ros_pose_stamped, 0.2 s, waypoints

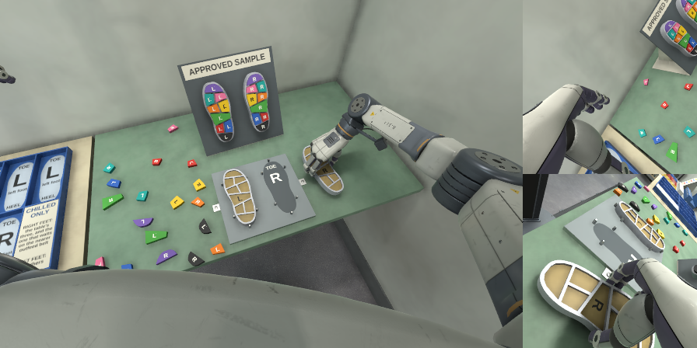R 576 -110 33, 1 0 -100, -59 81 0, 65, tips 15 5 125, 23 85 125, 6 87 125, -10 40 60, -21 40 54. L 354 542 405, 0 0 -100, -100 0 0, 96, tips 15 12 123, 21 -106 124, 4 -106 125, -13 -107 122, -28 -104 102. Base. Head 10 57. Camera 119 12 666, 53 9 -84, 17 -99 0
right_pose: {position: {x: 0.5758, y: -0.1097, z: 0.0335}, orientation: {x: -0.308, y: 0.951, z: -0.001, w: 0.003}}
right_gripper: {position: 0.0651}
right_thumb: {thumb_x: 0.0153, thumb_y: 0.0054, thumb_z: 0.1246}
right_index: {index_x: 0.0233, index_y: 0.0845, index_z: 0.1250}
right_middle: {middle_x: 0.0064, middle_y: 0.0865, middle_z: 0.1249}
right_ring: {ring_x: -0.0098, ring_y: 0.0399, ring_z: 0.0604}
right_little: {little_x: -0.0209, little_y: 0.0399, little_z: 0.0545}
left_pose: {position: {x: 0.3536, y: 0.5423, z: 0.4050}, orientation: {x: 0.707, y: -0.707, z: 0.000, w: 0.000}}
left_gripper: {position: 0.0960}
left_thumb: {thumb_x: 0.0150, thumb_y: 0.0120, thumb_z: 0.1231}
left_index: {index_x: 0.0211, index_y: -0.1057, index_z: 0.1242}
left_middle: {middle_x: 0.0039, middle_y: -0.1062, middle_z: 0.1253}
left_ring: {ring_x: -0.0126, ring_y: -0.1069, ring_z: 0.1215}
left_little: {little_x: -0.0282, little_y: -0.1044, little_z: 0.1022}
base: {forward: 0.0000, left: 0.0000, turn_left: 0.000}
head: {pan: 0.172, tilt: 1.001}

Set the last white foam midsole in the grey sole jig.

right_pose: {position: {x: 0.5709, y: -0.1033, z: 0.0562}, orientation: {x: -0.302, y: 0.953, z: 0.000, w: -0.002}}
right_gripper: {position: 0.0502}
right_thumb: {thumb_x: 0.0162, thumb_y: 0.0213, thumb_z: 0.1237}
right_index: {index_x: 0.0227, index_y: 0.0782, index_z: 0.1255}
right_middle: {middle_x: 0.0063, middle_y: 0.0779, middle_z: 0.1235}
right_ring: {ring_x: -0.0099, ring_y: 0.0404, ring_z: 0.0582}
right_little: {little_x: -0.0210, little_y: 0.0398, little_z: 0.0527}
left_pose: {position: {x: 0.3534, y: 0.5422, z: 0.4051}, orientation: {x: 0.707, y: -0.707, z: 0.000, w: 0.000}}
base: {forward: -0.0001, left: 0.0002, turn_left: 0.000}
